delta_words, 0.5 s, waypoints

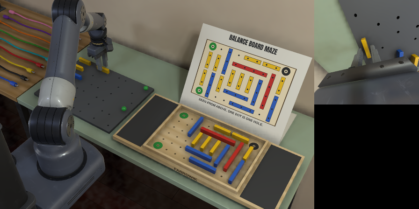R -264 1087 1424, 0 100 -1, -57 -1 -82, 26. Base. Camera 1130, -1 68 73, 100 2 0

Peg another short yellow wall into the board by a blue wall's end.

R down 10 away 1 tipaway 0 B500500500
